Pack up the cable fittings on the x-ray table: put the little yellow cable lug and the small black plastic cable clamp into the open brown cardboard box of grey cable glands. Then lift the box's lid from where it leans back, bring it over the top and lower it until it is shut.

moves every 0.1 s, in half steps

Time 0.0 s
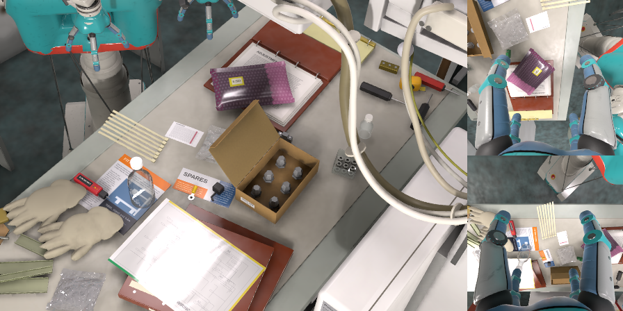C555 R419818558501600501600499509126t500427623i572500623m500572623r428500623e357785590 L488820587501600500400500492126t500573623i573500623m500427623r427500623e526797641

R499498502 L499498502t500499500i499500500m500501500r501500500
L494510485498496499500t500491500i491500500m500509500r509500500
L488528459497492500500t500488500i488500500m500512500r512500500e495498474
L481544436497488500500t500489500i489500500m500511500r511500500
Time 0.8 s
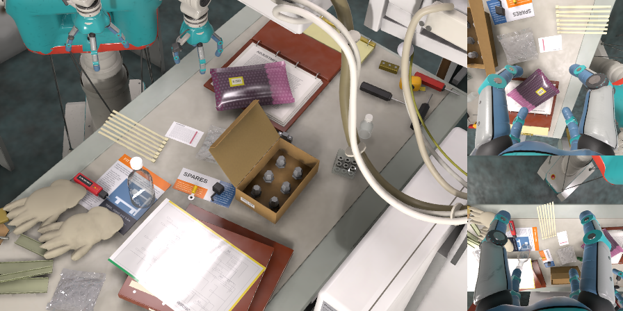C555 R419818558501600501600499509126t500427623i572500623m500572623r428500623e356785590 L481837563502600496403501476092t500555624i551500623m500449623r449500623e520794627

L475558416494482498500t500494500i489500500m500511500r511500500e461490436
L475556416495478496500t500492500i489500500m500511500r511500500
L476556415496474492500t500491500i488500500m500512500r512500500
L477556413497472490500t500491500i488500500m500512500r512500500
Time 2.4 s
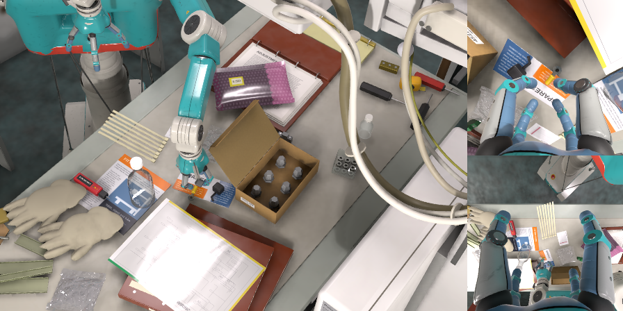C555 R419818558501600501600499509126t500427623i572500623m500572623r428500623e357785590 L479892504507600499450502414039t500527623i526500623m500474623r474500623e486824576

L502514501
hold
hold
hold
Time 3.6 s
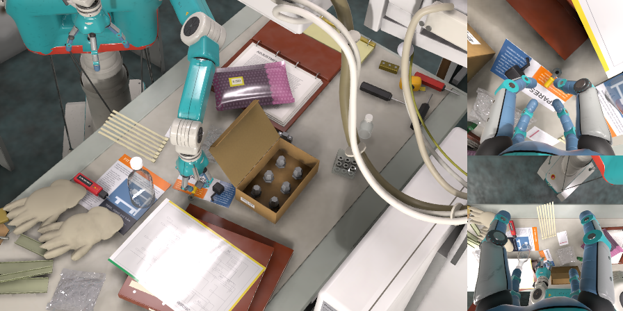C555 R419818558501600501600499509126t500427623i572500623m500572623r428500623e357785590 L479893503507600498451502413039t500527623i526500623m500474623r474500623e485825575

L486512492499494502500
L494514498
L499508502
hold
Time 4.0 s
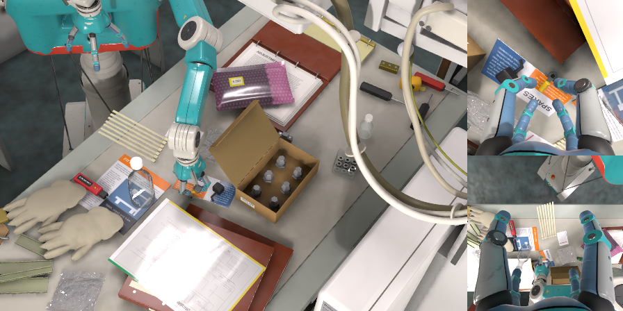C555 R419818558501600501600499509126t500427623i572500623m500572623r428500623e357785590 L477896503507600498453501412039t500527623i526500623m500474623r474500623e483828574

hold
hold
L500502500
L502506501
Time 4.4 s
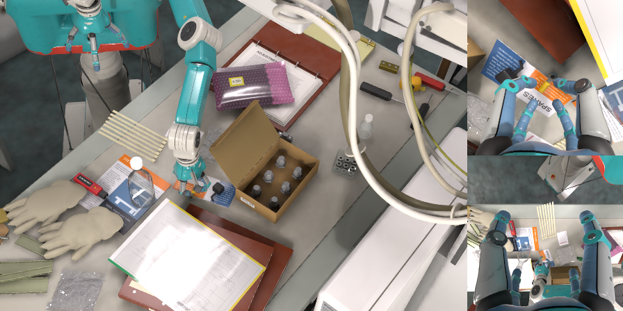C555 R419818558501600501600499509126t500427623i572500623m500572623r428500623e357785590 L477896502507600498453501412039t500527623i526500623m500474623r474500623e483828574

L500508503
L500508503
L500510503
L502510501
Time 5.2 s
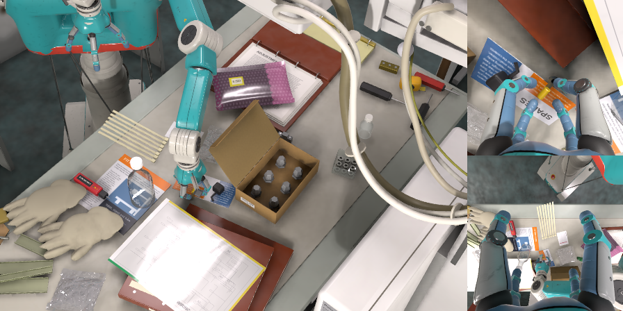C555 R419818558501600501600499509126t500427623i572500623m500572623r428500623e357785590 L477902503507600498453501412039t500527623i526500623m500474623r474500623e483831574

L499496502
L502496501
hold
Lr499500500
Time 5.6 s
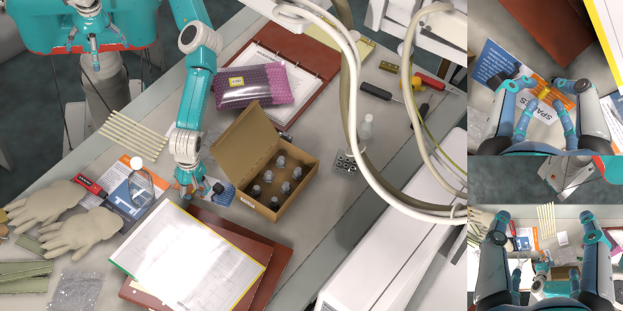C555 R419818558501600501600499509126t500427623i572500623m500572623r428500623e357785590 L477902503506600498453501412039t500527623i526500623m500474623r474500623e483831574

hold
hold
Li499500500m500501500r501500500
Lt500496500i495500500m500505500r505500500
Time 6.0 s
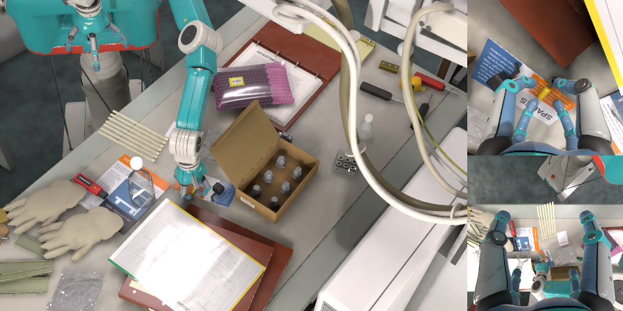C555 R419818558501600501600499509126t500427623i572500623m500572623r428500623e357785590 L478902503507600498453501412039t500527623i526500623m500474623r474500623e483831574

hold
Lt500496500i495500500m500505500r505500500
Lt500496500i494500500m500506500r505500500
Lt500496500i494500500m500505500r505500500
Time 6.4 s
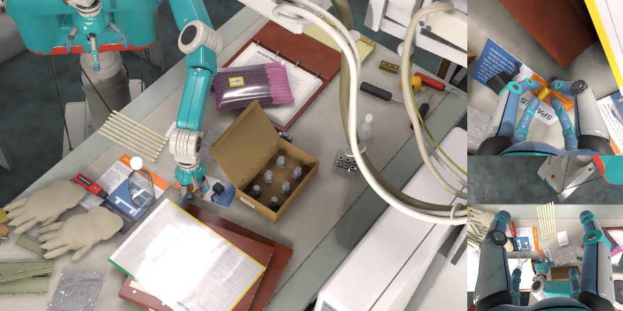C555 R419818558501600501600499509126t500427623i572500623m500572623r428500623e357785590 L478902503507600498453501412028t500521623i520500623m500480624r480500623e483831574

Lt500496500i494500500m500506500r505500500
Lt500501500i494500500m500501500r505500500
Lt500501500i494500500r505500500
Li494500500m500500499r505500500
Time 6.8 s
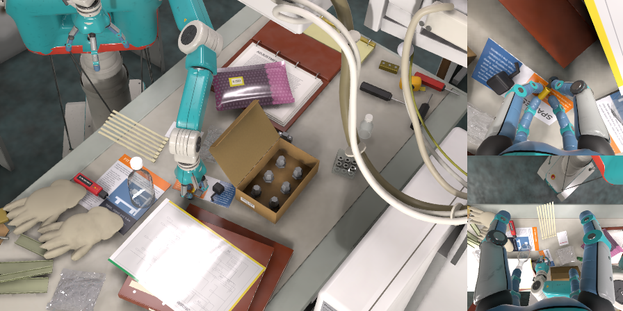C555 R419818558501600501600499509126t500427623i572500623m500572623r428500623e357785590 L478902503507600498453501412028t500522624i513500624m500481624r485500623e483831574

Li494500500r505500500
Li493500499r505500500
Li499500499r506500500
Lt500498499i496500498m500503499r503500499
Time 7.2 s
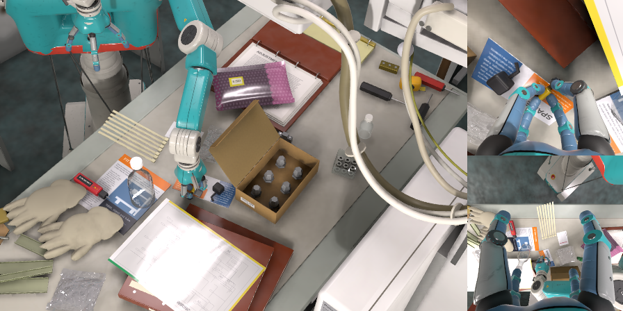C555 R419818558501600501600499509126t500427623i572500623m500572623r428500623e357785590 L478902503507600498453501412028t500522623i510500624m500480624r488500624e483831574

Lt500493497i490500494m500510496r509500495
Lt500491496i485500492m500514494r512500492
hold
Lm500512495
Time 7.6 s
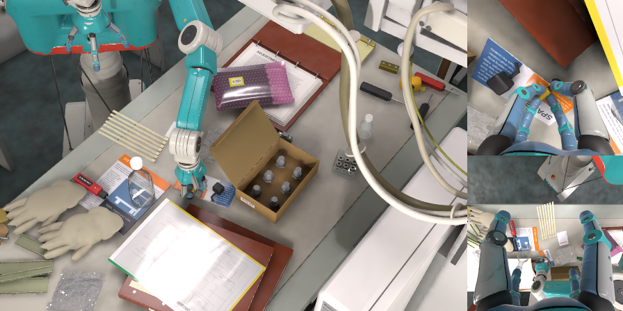C555 R419818558501600501600499509126t500427623i572500623m500572623r428500623e357785590 L478902503507600498453501412024t500520623i509500623m500482623r489500623e483831574

Li487500493
Lr511500494
hold
hold
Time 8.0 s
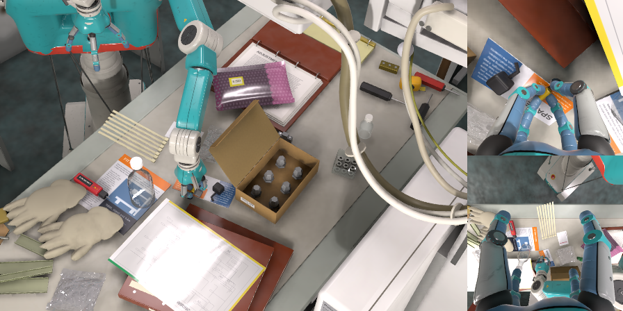C555 R419818558501600501600499509126t500427623i572500623m500572623r428500623e357785590 L478902503507600498453501412024t500520623i509500623m500482623r489500623e483831574

L496480499500500497500
L487456498495498494500
L478438489487496488500
L478434479480494480500
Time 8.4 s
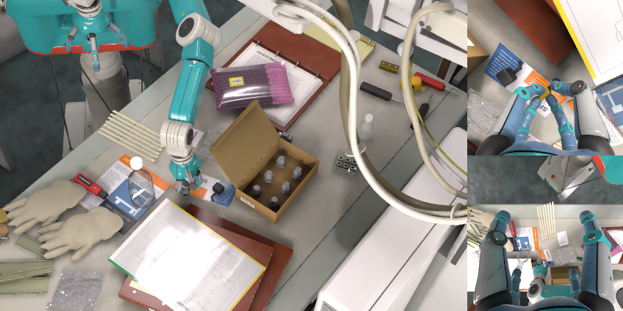C555 R419818559501600501600499509126t500427623i572500623m500572623r428500623e357785590 L475892500513599492455499411024t500520623i509500623m500482623r489500623e482826574

L499438464477494480500
L535438454474498485500
L567442450474502491500
L581446451478504496500
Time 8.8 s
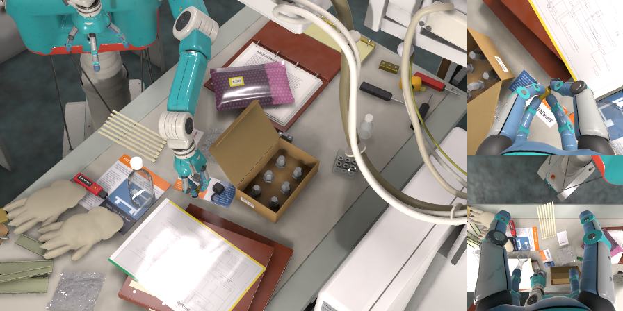C555 R419818558501600501600499509126t500427623i572500623m500572623r428500623e357785590 L484880490523594475455487412024t500520623i509500623m500482623r489500623e481821575

L590456460483506500500
L599462471487508500500
L604476495492508501500
L603492522499510502500
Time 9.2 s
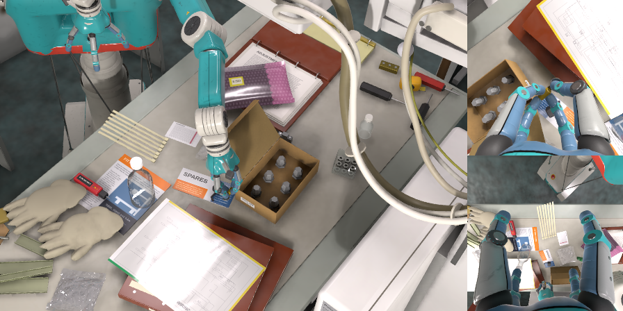C555 R419818558501600501600499509126t500427623i572500623m500572623r428500623e357785590 L505874486520592466450480416024t500520623i509500623m500482623r489500623e486825576

L595508546503510502500
L586522562508510503500m499512494r510500495
L582528571512510504500
L581530573513508502500
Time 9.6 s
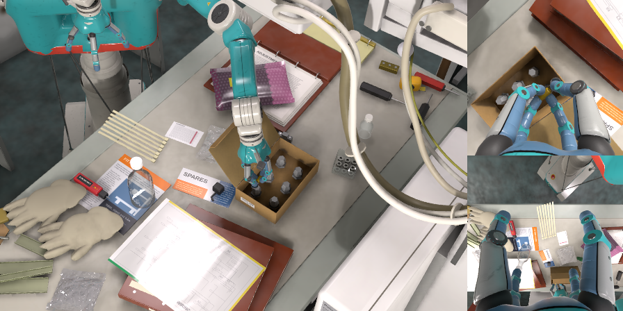C555 R419818558501600501600499509126t500427623i572500623m500572623r428500623e357785590 L524879499516594471445484418024t500520623i509500623m500483623r489500623e503822585

L577528570513508502500e553498539
L573526567512508501500
L563522557509508502500
L550518547509506502500
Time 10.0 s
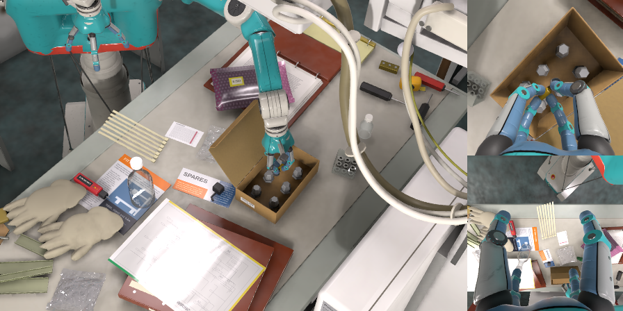C555 R419818558501600501600499509126t500427623i572500623m500572623r428500623e357785590 L538886512513596477440490421024t500520623i509500623m500483623r489500623e514823593

L532510531506504502500
Lm499512495
L502496504m499512495
Lm499512494
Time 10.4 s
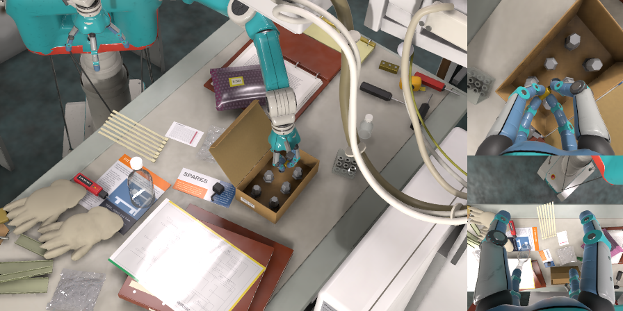C555 R419818558501600501600499509126t500427623i572500623m500572623r428500623e357785590 L541887514512597479439491421024t500520623i509500623m500482623r489500623e516823595

Lm499512494
L499510502m499512494r510501495
L497530500i486501492m498512494r510501495
L496546499m498512494r510501495
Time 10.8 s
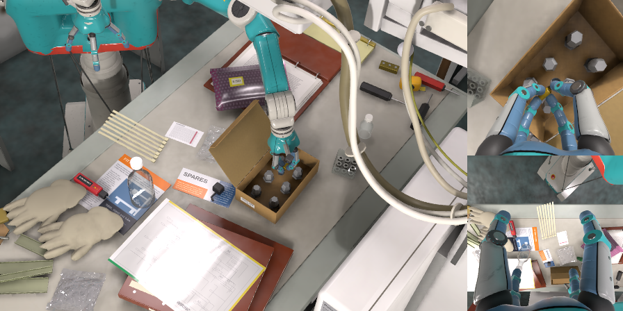C555 R419818558501600501600499509126t500427623i572500623m500572623r428500623e357785590 L541891514512597479439491421024t500520623i509500623m500483623r489500623e516825595

L497550500m498512494r510501495
L499542502m498512494r510501495
L500530503i487501493m498512495r510501495
L500516503i487501493m498512495r510501495
